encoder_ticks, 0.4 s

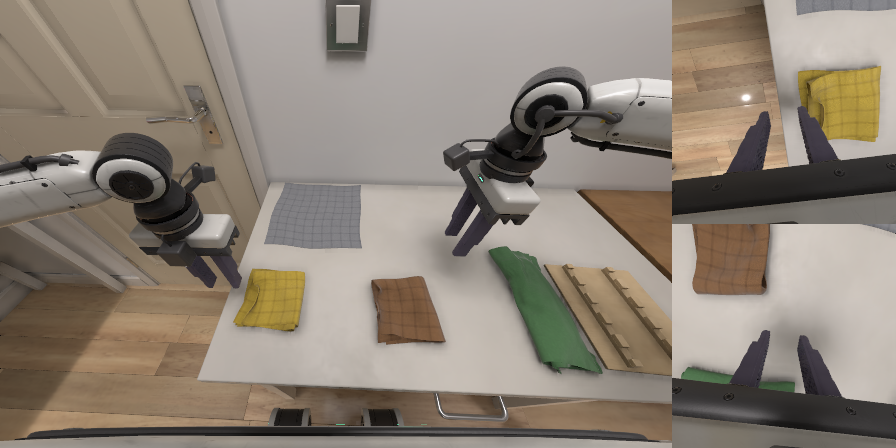R joints 110 53 -107 111 -79 85 -33, 426 -242 902, 0 0 -100, 100 -3 0, 40. L joints 87 58 -88 126 89 -91 -113, 362 224 855, 0 0 -100, -2 -100 0, 40. Torso joints 292. Base. Head 0 48. Camera 149 0 1259, 67 0 -74, 0 -100 0
3300,2655,835,3309,1151,3020,1674,40,3042,2709,1052,3479,3062,1012,757,40,292,0,0,2048,2050,2595

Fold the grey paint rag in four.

3271,2556,848,3227,1155,3006,1690,40,3052,2649,1066,3380,3071,996,868,40,292,0,0,2048,2050,2595
